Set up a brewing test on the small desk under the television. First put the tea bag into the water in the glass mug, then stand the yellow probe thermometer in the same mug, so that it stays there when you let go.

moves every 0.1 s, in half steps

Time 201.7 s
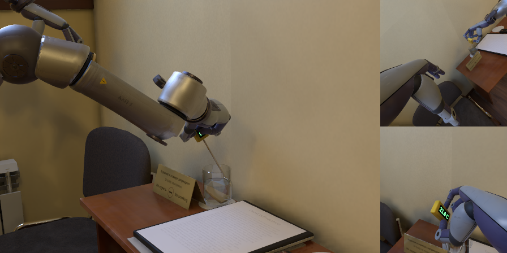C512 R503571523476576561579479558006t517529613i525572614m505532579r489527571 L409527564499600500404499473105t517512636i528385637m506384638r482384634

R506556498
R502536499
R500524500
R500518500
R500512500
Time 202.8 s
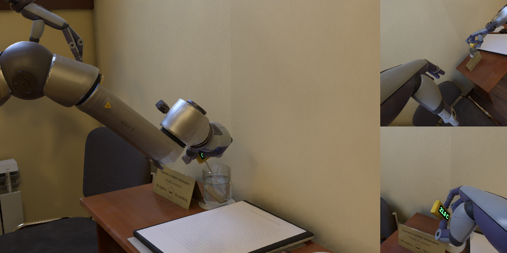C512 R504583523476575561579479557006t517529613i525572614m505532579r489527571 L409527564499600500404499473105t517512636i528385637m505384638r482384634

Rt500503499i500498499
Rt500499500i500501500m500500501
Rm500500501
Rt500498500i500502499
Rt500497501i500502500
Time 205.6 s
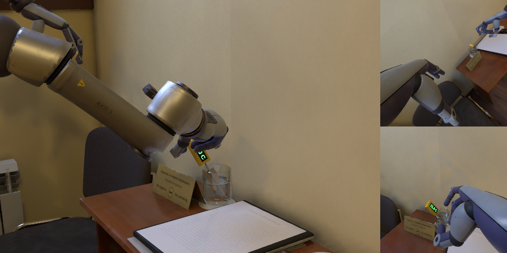C512 R500571500476576561579479557024t517520617i526583615m506537598r489530588 L409527564499600500404499473105t517512636i528385637m505384638r482384634

done
